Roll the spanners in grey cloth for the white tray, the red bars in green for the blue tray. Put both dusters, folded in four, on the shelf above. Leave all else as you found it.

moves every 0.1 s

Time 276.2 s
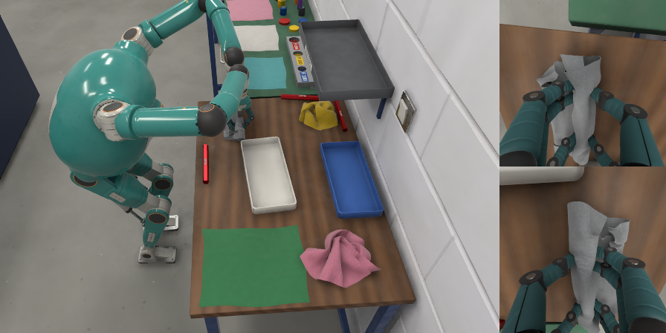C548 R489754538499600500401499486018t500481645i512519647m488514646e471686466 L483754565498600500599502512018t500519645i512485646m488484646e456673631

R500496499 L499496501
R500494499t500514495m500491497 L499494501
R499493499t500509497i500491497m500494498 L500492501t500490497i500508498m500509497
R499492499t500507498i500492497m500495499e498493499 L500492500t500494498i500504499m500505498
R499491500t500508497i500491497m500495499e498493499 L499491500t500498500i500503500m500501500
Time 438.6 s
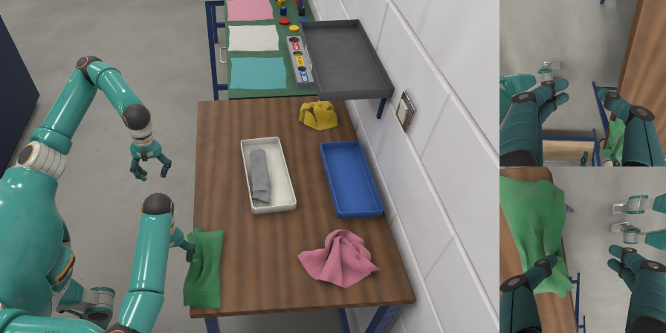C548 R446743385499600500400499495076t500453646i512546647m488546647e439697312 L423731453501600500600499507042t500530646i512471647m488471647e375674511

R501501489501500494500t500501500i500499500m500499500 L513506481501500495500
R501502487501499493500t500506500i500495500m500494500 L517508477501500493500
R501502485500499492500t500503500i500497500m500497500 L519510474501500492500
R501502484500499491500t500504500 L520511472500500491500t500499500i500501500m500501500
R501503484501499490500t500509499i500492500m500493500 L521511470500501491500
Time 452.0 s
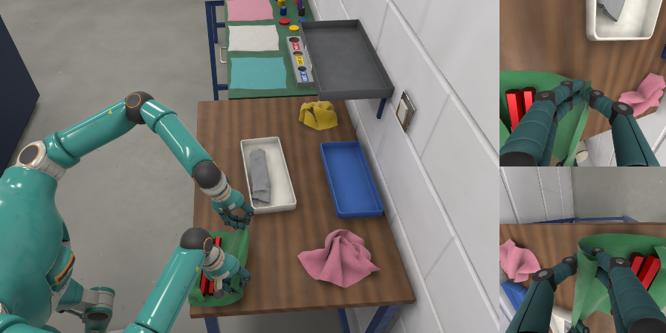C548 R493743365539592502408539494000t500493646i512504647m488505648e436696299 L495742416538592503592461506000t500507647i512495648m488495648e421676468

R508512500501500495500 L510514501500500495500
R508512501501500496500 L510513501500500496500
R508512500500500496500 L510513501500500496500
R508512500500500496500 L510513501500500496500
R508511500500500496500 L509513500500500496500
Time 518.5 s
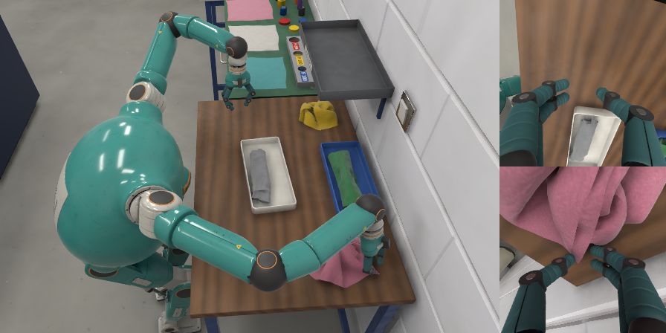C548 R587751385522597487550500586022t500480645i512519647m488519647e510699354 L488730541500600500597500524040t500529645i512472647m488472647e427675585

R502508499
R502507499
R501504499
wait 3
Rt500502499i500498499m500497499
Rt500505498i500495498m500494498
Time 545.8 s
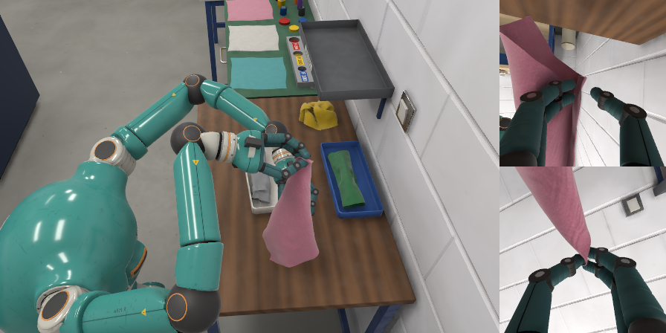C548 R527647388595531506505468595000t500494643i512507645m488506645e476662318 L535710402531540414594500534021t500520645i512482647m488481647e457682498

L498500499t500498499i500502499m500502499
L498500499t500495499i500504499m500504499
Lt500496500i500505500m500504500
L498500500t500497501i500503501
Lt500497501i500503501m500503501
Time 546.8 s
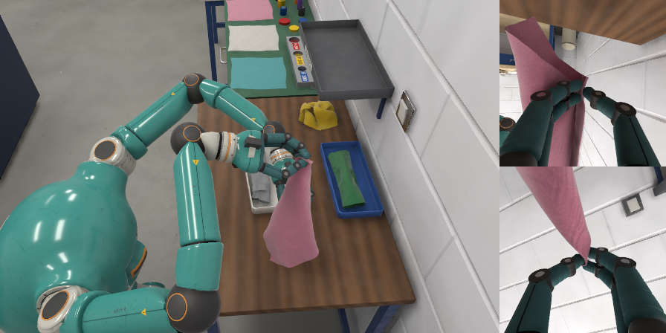C548 R527647388595531506505468595000t500494643i512507645m488506645e476662318 L534710402531540414594500534000t500508646i512492647m488491647e457682498

Lt500495500i500506500m500505500
Lt500494499i500507499m500506499
Lt500498499m500508499
Lt500495498i500505498m500504498
Lt500491496i500507497m500507497
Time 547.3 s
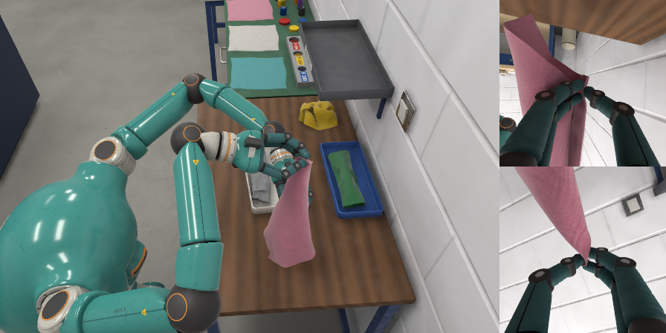C548 R527647388595531506505468595000t500494643i512507645m488506645e476662318 L534710402531540414594500534000t500509647i512495648m488494648e457682498

Lt500487495i500509496m500508496
Lt500486494i500510495m500509496
hold
hold
hold
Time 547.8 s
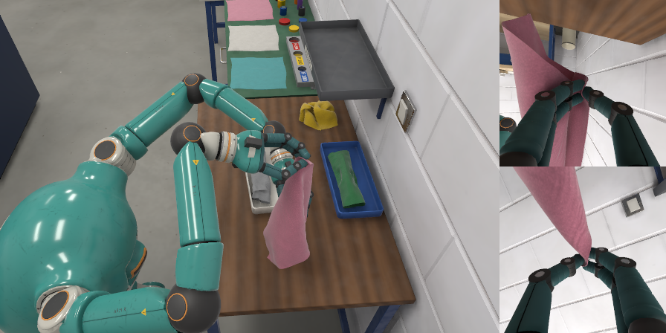C548 R527647388595531506505468595000t500494643i512507645m488506645e476662318 L534710402531540414594500534000t500507647i512495648m488494647e457682498

hold
hold
hold
hold
hold
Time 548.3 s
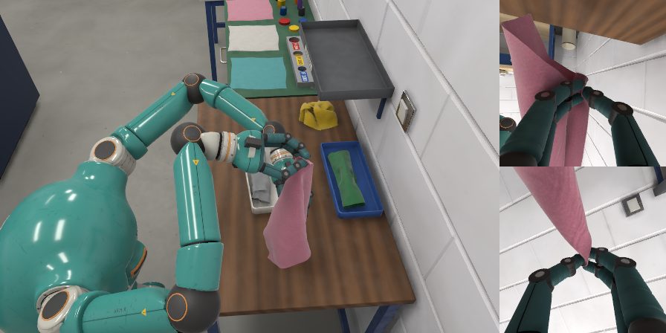C548 R527647388595531506505468595000t500494643i512507645m488506645e476662318 L534710402531540414594500534000t500507647i512495648m488494647e457682498

hold
hold
R499502497502501501500 L498497502503500496500
R498504494505502501500 L496494505507501492500
R498504493506502502500 L494492507509501491500
R498504493506502502500 L494491507510500490500
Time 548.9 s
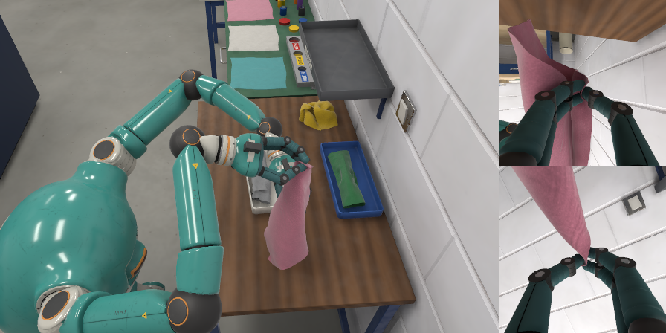C548 R527648387595532506507463593000t500494643i512507645m488506645e476664317 L532708403533544416594490532000t500506646i512496647m488495647e454678499

R498505492506502502500 L495491507510500490500
R498505492506503502500 L495492507510500490500
R498505492506503502500e499501492 L495492507509500491500
R498505493506502502500 L494492506509501491500
R498505493506502502500 L494492506510501490500
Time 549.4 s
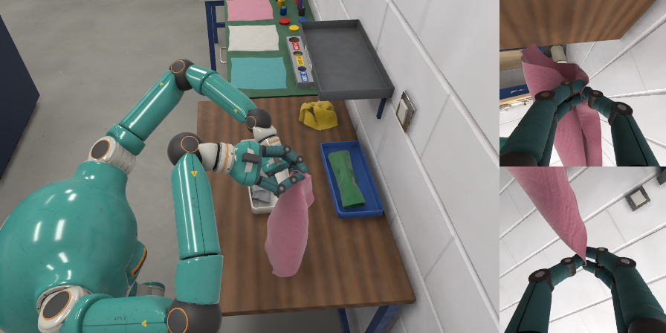C548 R526651383594534505512454588000t500494643i512507645m488506645e477665313 L530704407542551425590468529000t500506646i512496647m488495647e448670500

R498505492506502502500e498500492 L494492506510500490500
R497505493507502502500e496497491 L494492506509500490500
R496505493507502502500e496498490 L493492506509500490500
R496505494506502502500 L493492506510500491500
R497506494506503502500 L493492506510500491500e490492502
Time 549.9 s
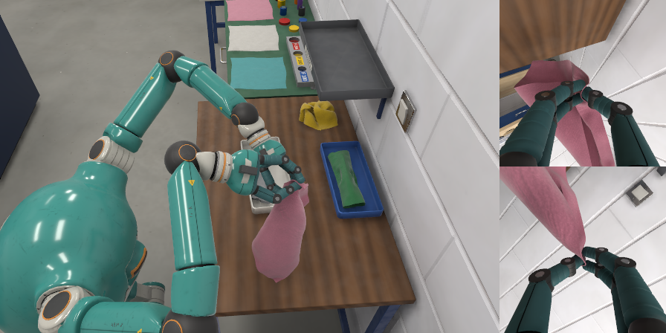C548 R524654379593537506518443580000t500494643i512507645m488506645e475665309 L526699411552555435582446519000t500506646i512496647m488495647e442663501

R495507492508504502500e497499492 L491491506509498493500e490494503
R493509491510505503500e494495489 L489490506509495496500e490493502
R491511491511506504500e493494489 L487489506509494497500e491493501
R490511492511506505500e492493490 L486488506509493497500e492495501
R490512492511506505500e492493490 L486489506509493497500e494496501
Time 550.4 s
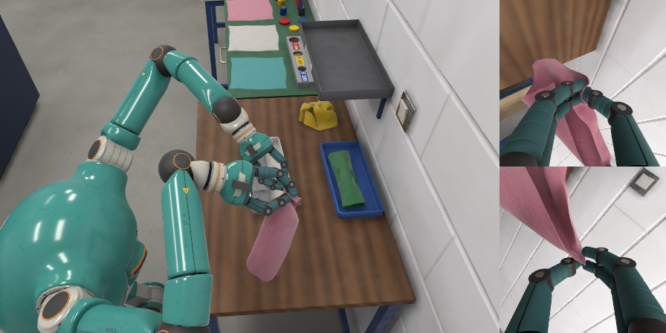C548 R520659374591541504528431566000t500494643i512507645m488506645e473663303 L520694415562560450575435516000t500506646i512496647m488495647e436660502

R489512492511507505500e492494490 L486488506509493496500e495496500
R489512492511507504500e494497491 L486488505509493496500e497496499
R489512493511506504500e495498491 L486489505509493497500e499497498
R489511493512506505500e493496490 L486489505510493497500e500496497
R489511493512506505500e494498491 L485489505510494497500e501496497
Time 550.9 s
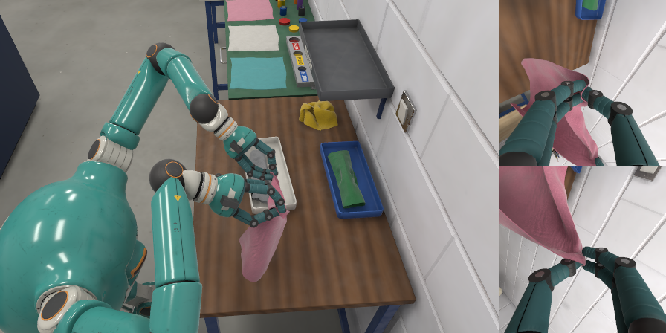C548 R514665370588547503541421546000t500494643i512507645m488506645e469661298 L513688418572562469568428513000t500506646i512496647m488495647e435658502

R489511492511507504500e497501492 L485489505509494496500e502496496
R489512492511507504500e495500491 L486490505509493496500e503496495
R489512493511506505500e492497490 L486490505509493497500e505495493
R489511492511506505500e493499490 L486489505509493497500e505495492
R489511493511506504500e496502491 L486488505509493497500e506494491
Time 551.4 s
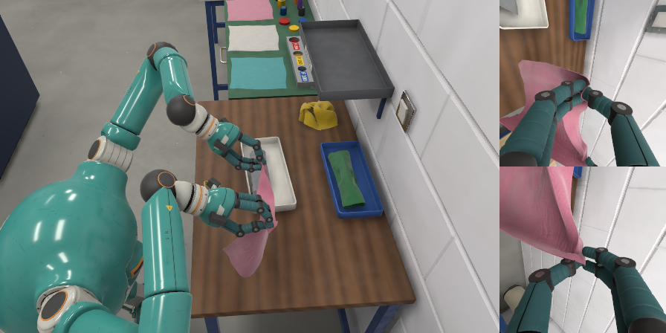C548 R507672366584553504551417523000t500494643i512507645m488506645e466661293 L505681422579561489562422509000t500506646i512496647m488495647e436655499

R489512493511506504500 L486490505509493497500e507494490
R490510493511506504500 L487490505509494497500e507495490
R491510494509505504500 L489492504508495497500e508497491
R495506497505503502500 L493495502
hold
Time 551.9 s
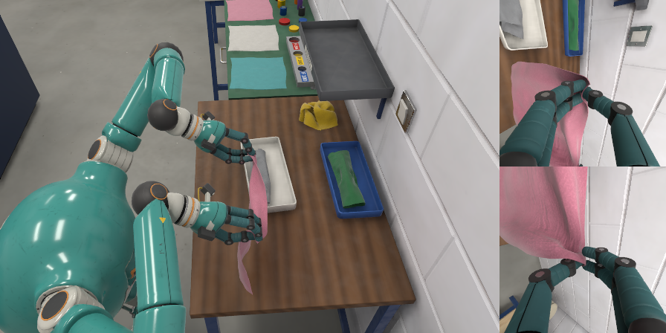C548 R503677363582557505557418504000t500494643i512507645m488506645e465663289 L499677424582557505557418503000t500506646i512497647m488495647e440653495

R500500500 L500500500500499500500
hold
hold
hold
hold
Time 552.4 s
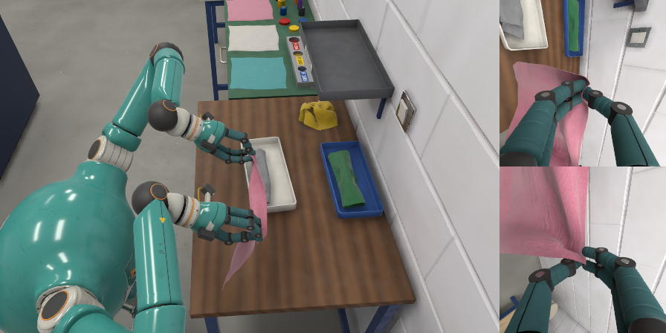C548 R503677363582557505557418504000t500494643i512507645m488506645e465663289 L499677424582557505557418504000t500506646i512497647m488495647e440653494

hold
hold
hold
hold
hold
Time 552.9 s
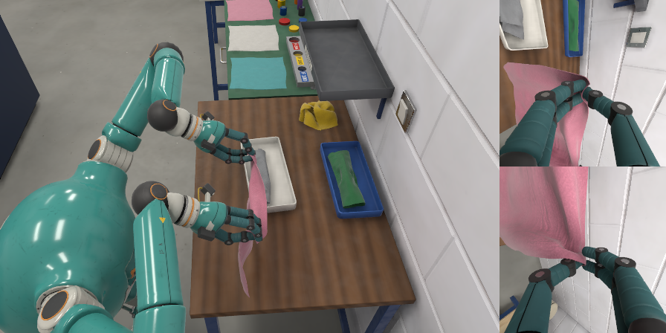C548 R503677363582557505557418504000t500494643i512507645m488506645e465663289 L499677424582557505557418504000t500506646i512497647m488495647e440653494

hold
hold
hold
hold
hold
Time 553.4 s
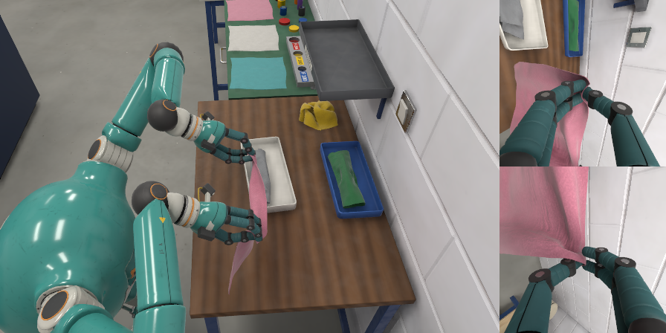C548 R503677363582557505557418504000t500494643i512507645m488506645e465663289 L499677424582557505557418504000t500506646i512497647m488495647e440653494

hold
hold
hold
hold
hold
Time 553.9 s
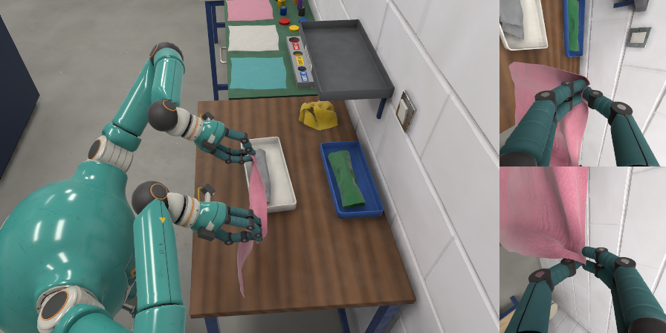C548 R503677363582557505557418504000t500494643i512507645m488506645e465663289 L499677424582557505557418504000t500506646i512497647m488495647e440653494

hold
hold
hold
hold
hold
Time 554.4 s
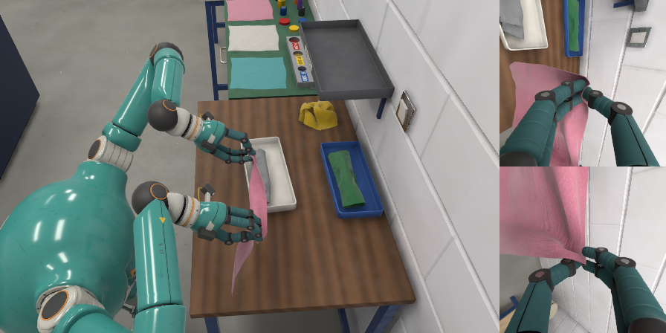C548 R503677363582557505557418504000t500494643i512507645m488506645e465663289 L499677424582557505557418504000t500506646i512497647m488495647e440653494

hold
hold
hold
hold
hold
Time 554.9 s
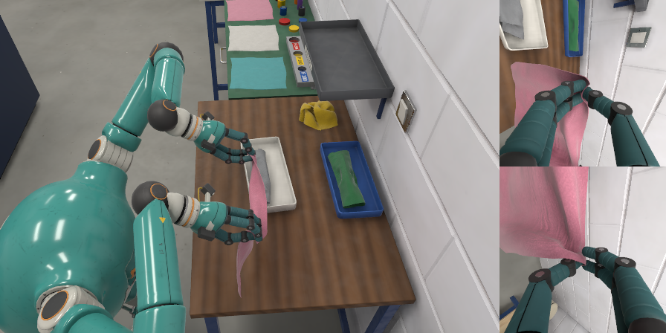C548 R503677363582557505557418504000t500494643i512507645m488506645e465663289 L499677424582557505557418504000t500506646i512497647m488495647e440653494

hold
hold
hold
hold
hold
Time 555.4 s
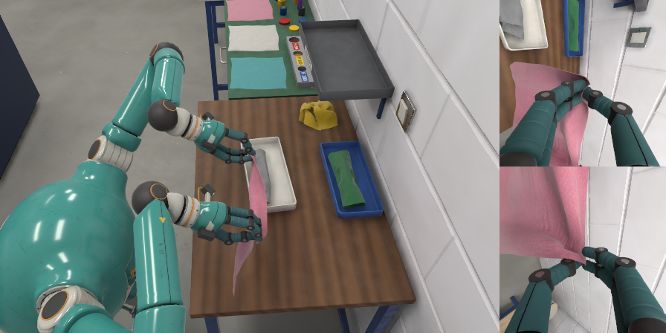C548 R503677363582557505557418504000t500494643i512507645m488506645e465663289 L499677424582557505557418504000t500506646i512497647m488495647e440653494

hold
hold
hold
hold
hold
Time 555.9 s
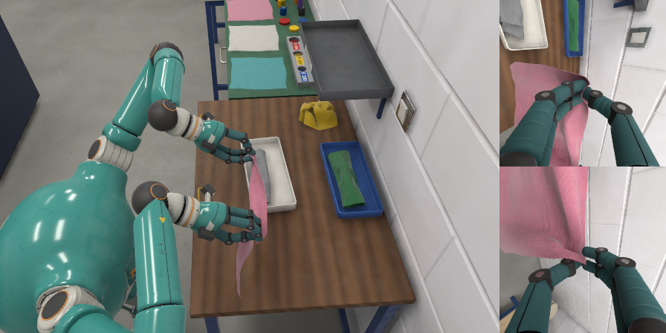C548 R503677363582557505557418504000t500494643i512507645m488506645e465663289 L499677424582557505557418504000t500506646i512497647m488495647e440653494

R499505498 L499505500
R498511497 L498511500e505507502
R498514496 L497514500e509511502
R498515496 L498514500e511512501
R498515495 L498514500e511511501
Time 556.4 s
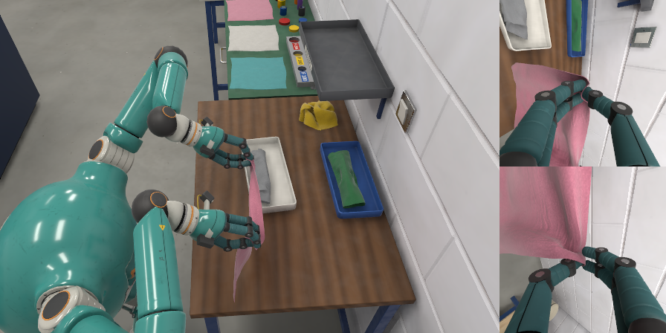C548 R502681362582557505557418504000t500494643i512507645m488506645e464665287 L498681424582557505557418504000t500506646i512497647m488495647e443657495

R498515495 L498515500e508509501
R501515496 L500515500i500508497
R504515497 L504515500
R509514497500500501500 L509514501500500501500
R514513498500500502500m500496499 L514514501500500502500
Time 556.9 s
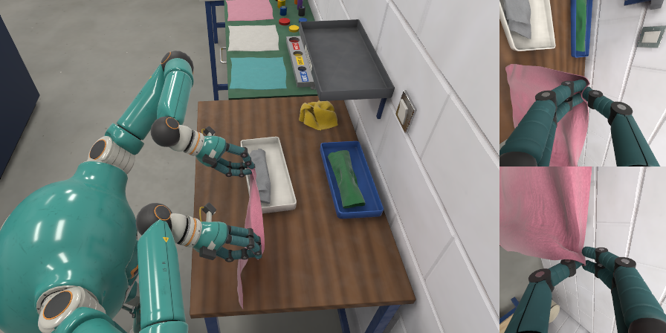C548 R503690360582558505557418504000t500494643i512507645m488506645e465669284 L499690424582557505557418504000t500506646i512497647m488495647e447661495

R518511499 L518512502
R520510500500500501500 L520510502500500502500
R520509501500500502500 L521509502
R520509501m500496498 L521509502500500501500
R521509501500501501500 L521509502500500501500e505505499
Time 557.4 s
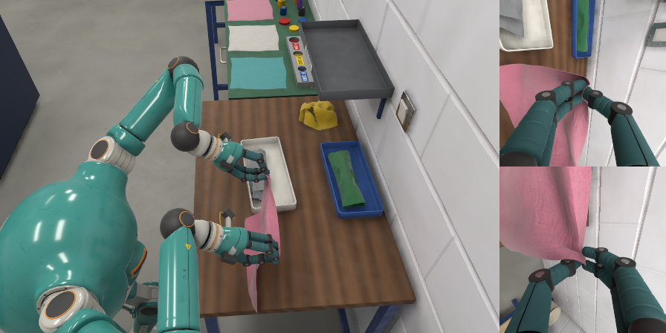C548 R513696360580560505560420504000t500494643i512507645m488506645e467674284 L509696424580560505560420504000t500506646i512497647m488495647e450666495

R521509501500500501500 L521509502500500502500e505504498
R520510501500500502500 L520510503e505505498
R520511501 L520511502500500501500
R520511501499500501500 L520511502500500501500
R520511501500500501500 L519512502500500502500
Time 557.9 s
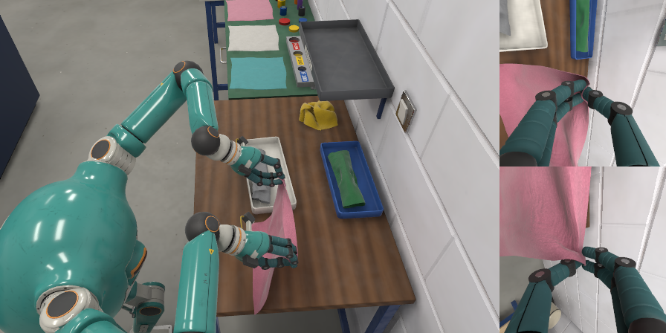C548 R524701361578562505562422504000t500494643i512507645m488506645e470678285 L520701425578562505562422504000t500506646i512497647m488495647e454669494

R519512501500500502500e504505503 L519512502
R519513501e504505503 L519512502500500501500
R519512501500500501500e505507504 L519513502500499502500
R519513501500500502500e505507504 L519513502
R519513501 L519512502500500501500
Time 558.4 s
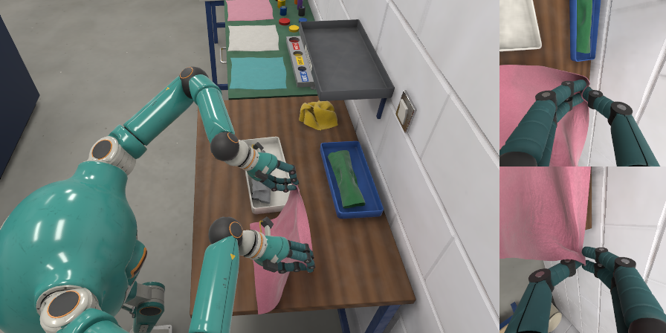C548 R534708362576565505565424504000t500494643i512507645m488506645e473681287 L530708426576564505564424504000t500506646i512497647m488495647e458672492

R518513501499500501500 L518513502500500502500
R518512501500500501500 L518513502500500502500
R518512501500500502500 L518513502
R518513501 L518512502500500501500
R517513501500500501500 L517512502
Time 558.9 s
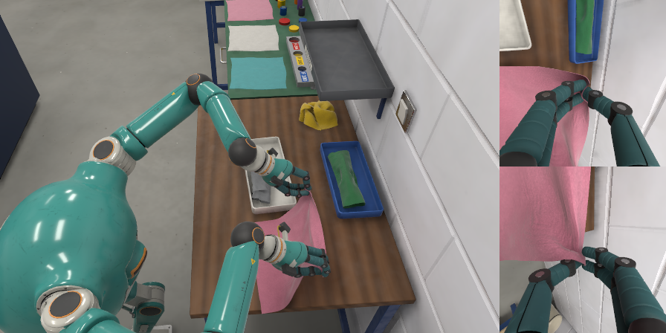C548 R544715362574567505567426504000t500494643i512507645m488506645e476686290 L540715427574567505567426504000t500506646i512497647m488495647e462677490

R517512501500500501500 L517512501500500501500
R516511501500500501500 L516512501500500501500e506503493
R516511501500500501500 L516512501499500501500
R516511501500500501500 L516511501499500501500
R516512501500500501500e504504507 L516512502500500502500
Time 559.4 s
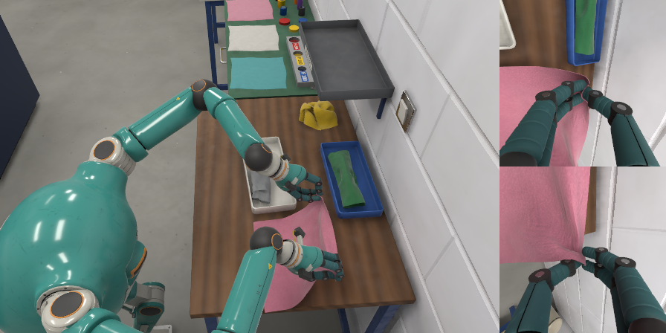C548 R553722363572569505569427504000t500494643i512507645m488506645e478689293 L549722427573569505568427504000t500506646i512497647m488495647e465680487

R516512501500500501500e504502507 L516512502
R516512501500500501500 L516512501500500501500
R516512501 L515512501500500501500
R515510501500500501500 L514510501500500501500
R512508501 L512509501
